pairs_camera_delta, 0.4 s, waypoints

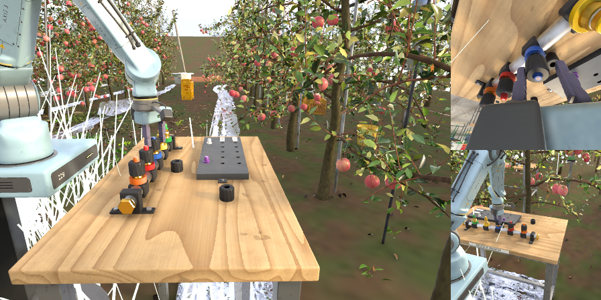R -207 -22 774, 1 95 30, 53 -26 81, 44. Camera 1155, 0 -95 -30

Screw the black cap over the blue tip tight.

position x=+0 y=+1 z=+0 rotation rx=+0.0 ry=-0.1 rz=+0.0 grip=-20
